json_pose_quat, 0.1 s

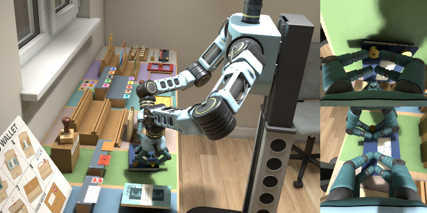R 379 140 44, -18 68 -71, 97 25 0, 0, tips 18 -6 130, 19 7 130, -19 9 130, -19 -5 130. L 352 231 14, 5 -16 -99, 96 29 0, 15, tips 19 16 108, 19 -15 108, -19 -8 105, -19 9 105. Base. Camera 207 1393 795, 10 -90 -42, -99 -13 6
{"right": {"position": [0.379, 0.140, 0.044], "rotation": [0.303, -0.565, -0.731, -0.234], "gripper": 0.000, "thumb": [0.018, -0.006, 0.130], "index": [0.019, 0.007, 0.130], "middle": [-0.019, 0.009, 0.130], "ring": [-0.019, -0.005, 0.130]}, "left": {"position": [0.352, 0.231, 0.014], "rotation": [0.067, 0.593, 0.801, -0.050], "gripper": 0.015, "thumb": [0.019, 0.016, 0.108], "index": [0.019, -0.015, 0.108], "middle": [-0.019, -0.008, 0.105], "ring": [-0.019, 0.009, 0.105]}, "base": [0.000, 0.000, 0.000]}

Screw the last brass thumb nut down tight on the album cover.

{"right": {"position": [0.379, 0.140, 0.041], "rotation": [0.302, -0.565, -0.731, -0.233], "thumb": [0.018, -0.005, 0.129], "index": [0.019, 0.003, 0.129], "middle": [-0.019, 0.006, 0.129], "ring": [-0.019, -0.002, 0.129]}, "left": {"position": [0.342, 0.230, 0.013], "rotation": [0.053, 0.770, 0.633, -0.065], "gripper": 0.000, "thumb": [0.019, 0.011, 0.106], "index": [0.019, -0.008, 0.104], "middle": [-0.019, -0.009, 0.105]}}
